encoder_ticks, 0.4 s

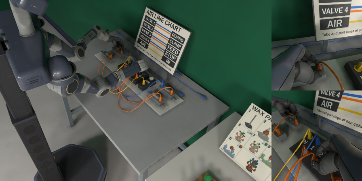R joints -25 51 24 35 28 -63 -21, 601 114 918, -32 50 -80, 86 52 -2, 2, tips 15 35 124, 16 60 125, 7 45 64, -10 42 58, -21 41 52. L joints 14 47 36 45 24 -68 -28, 656 336 917, 13 -57 -81, -98 -19 -2, 3, tips 15 -35 124, 16 -60 125, 7 -45 62, -10 -43 56, -22 -42 51. Torso joints 675. Base. Camera -66 -998 1980, 39 60 -70, 85 -53 1
1767,2628,2323,2449,2368,1332,1804,2,15,35,124,16,60,125,7,45,64,-10,42,58,-21,41,52,2208,2579,2458,2562,2316,1271,1735,3,15,-35,124,16,-60,125,7,-45,62,-10,-43,56,-22,-42,51,675,0,0,2048

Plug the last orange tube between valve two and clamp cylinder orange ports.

1766,2628,2323,2449,2368,1333,1805,19,15,23,124,15,69,126,7,44,73,-10,41,65,-21,40,58,2208,2578,2458,2563,2317,1270,1735,14,15,-26,124,15,-68,125,7,-45,64,-10,-42,57,-21,-41,51,675,0,0,2048
